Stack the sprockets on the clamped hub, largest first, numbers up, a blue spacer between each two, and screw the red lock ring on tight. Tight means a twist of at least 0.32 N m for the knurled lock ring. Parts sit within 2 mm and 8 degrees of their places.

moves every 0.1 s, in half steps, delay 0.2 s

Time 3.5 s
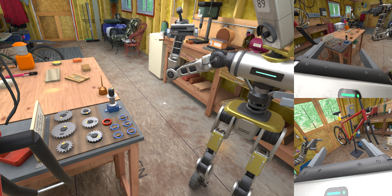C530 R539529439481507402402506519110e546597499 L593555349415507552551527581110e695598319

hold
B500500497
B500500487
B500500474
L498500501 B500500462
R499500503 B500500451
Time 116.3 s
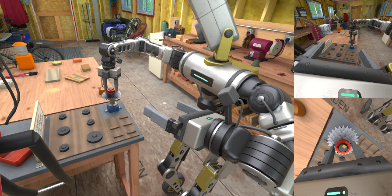C530 R453606449500600500595500469053e493557508 L511555334435507576575527561110e601598289

R500500500498456501500
R500500500500426500500
R500498500500400500500e501492497
R499498498500386500500
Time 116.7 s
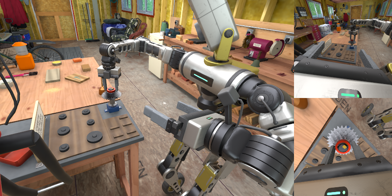C530 R453606449500600499600500490053e493557509 L511555334435507576575527561110e601598289

R499498498500382500500
R500502500500382500500
R500500500498382501500
R501500502500382500500
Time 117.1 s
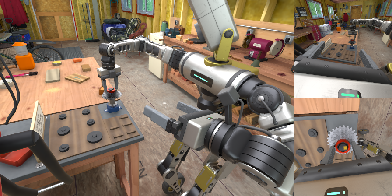C530 R453605448501600500581500558053e493556508 L511555334435507576575527561110e601598289

R500500500501380502500
R500502500500380500500
R500500500500382500500e503492501
R500500500500382500500
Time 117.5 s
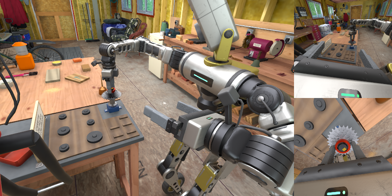C530 R453605448500600500497500600053e493557508 L511555334435507576575527561110e601598289

R500498500498382501500
R500500500500382500500
R500500500500382500500
R500500500500382500500
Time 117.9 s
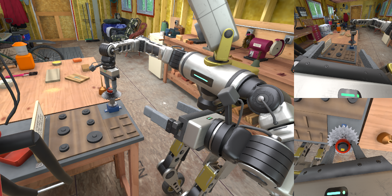C530 R453605449500600500422500562053e493556508 L511555334435507576575527561110e601598289

R500500500500382500500
R500500500500380500500
R500500500500380500500
R500500500500382500500e503494501
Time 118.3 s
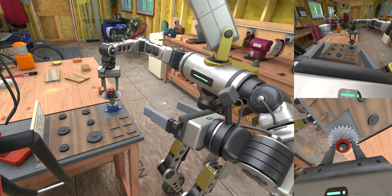C530 R453605448500600500400500491053e493557508 L511555334435507576575527561110e601598289

R500500500500382500500
R500500500500382500500
R500502500500382500500
R500500500500382500500
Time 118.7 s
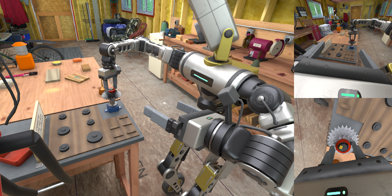C530 R453605448500600500443500418053e493557508 L511555334435507576575527561110e601598289

R500500500500382500500
R500500500500392500500
R498500501500410500500
R500500500500438500500
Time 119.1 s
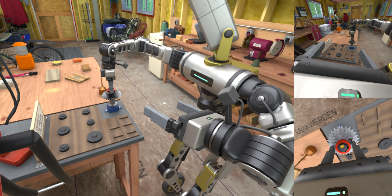C530 R453606448500600500536500407053e493557508 L511555334435507576575527561110e601598289

R500500500500472500500
R500500500500494500479
hold
hold
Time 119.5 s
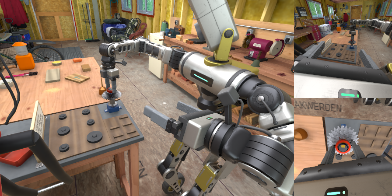C530 R453605448500600500567500426052e493558508 L511555334435507576575527561110e601598289

hold
R500500500500514500500
R500500500500540500500e502492499
R500500500500568500500
R500500500500592500500
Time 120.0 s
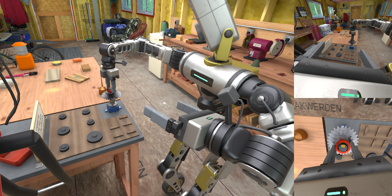C530 R453605448500600500564500423044e493558508 L511555334435507576575527561110e601598289

R500500500500606500500
R500500500500610500500
R498500501500610500500
R499500503502610499500
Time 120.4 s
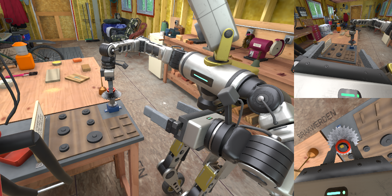C530 R453605448500600500507500400044e493557508 L511555334435507576575527561110e601598289

R499500503500612500500
R499500503500612500500e502494499
R501500502500610500500
R501500502500610500500
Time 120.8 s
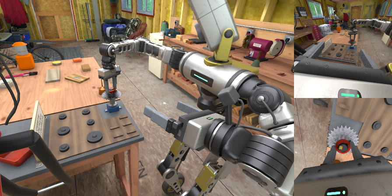C530 R453605448500600500433500426044e493557508 L511555334435507576575527561110e601598289

R501500502499610498500
R501500502499610498500
R501500502499610498500
R501500502499612498500
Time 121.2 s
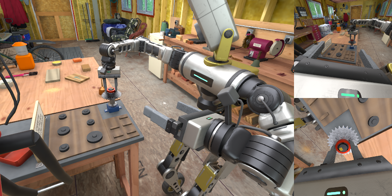C530 R453606448500600500400500498044e493557508 L511555334435507576575527561110e601598289

R501500502499612498500
R501500502499610498500e503494501
R501500502499610498500
R501500502499610498500
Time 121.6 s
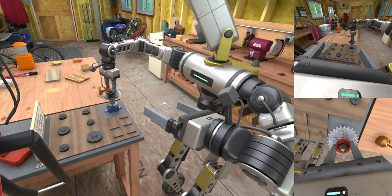C530 R453606448500600500423500564044e493557508 L511555334435507576575527561110e601598289

R501500502500602500500
R501500502500584500500
R501500502498556501500
R501500502498526501500
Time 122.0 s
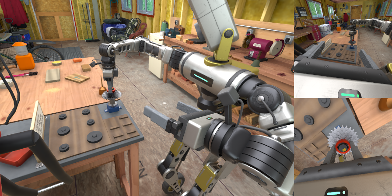C530 R453606448500600501501499600044e493557508 L511555334435507576575527561110e601598289

hold
hold
R501500502498522501500
R501500502498550501500
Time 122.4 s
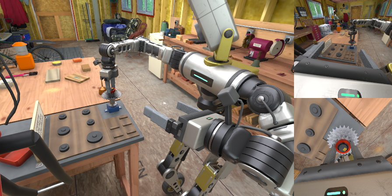C530 R453606448500600500527500596044e493557508 L511555334435507576575527561110e601598289

R501500502498572501500
R501500502498584501500
R501500502498580501500e505492502
R500500500500574500500
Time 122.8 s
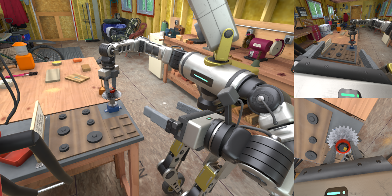C530 R453606448500600500555500583044e493557508 L511555334435507576575527561110e601598289

R499500503500548500500
hold
R499500503500512500500
hold
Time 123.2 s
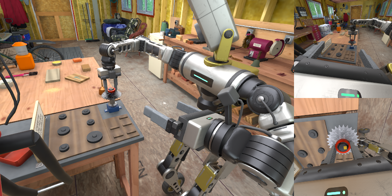C530 R453606448500600500584500554043e493556508 L511555334435507576575527561110e601598289

R499500503500512500511
hold
hold
hold
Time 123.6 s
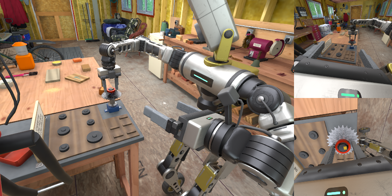C530 R453606449500600500586500551054e493556508 L511555334435507576575527561110e601598289

R501498497500502500540
R502488499500500500540
R502474499500500500525
R507454501
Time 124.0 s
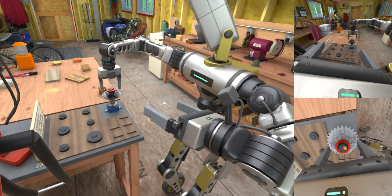C530 R453605448500600500587500549094e493556508 L511555334435507576575527561110e601598289

R517438502
R533432502
R545436502
R540454503
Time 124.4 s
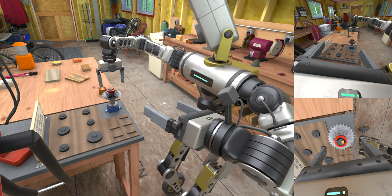C530 R456595449500600500587500549109e493555509 L511555334435507576575527561110e601598289

R526472502
R512488500
hold
hold
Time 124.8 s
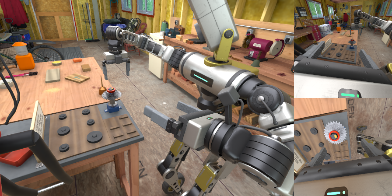C530 R463586449500600500587501549109e495554510 L511555334435507576575527561110e601598289

hold
hold
hold
hold
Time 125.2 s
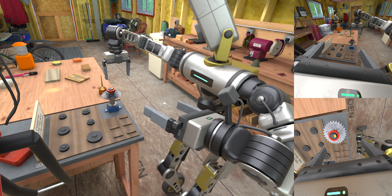C530 R463586449500600500587500549109e495554510 L511555334435507576575527561110e601598289

hold
hold
hold
hold
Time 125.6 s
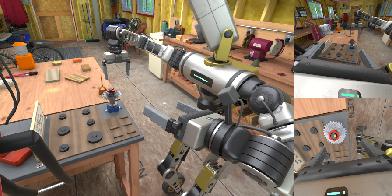C530 R463586449500600500587500549109e495554510 L511555334435507576575527561110e601598289

done
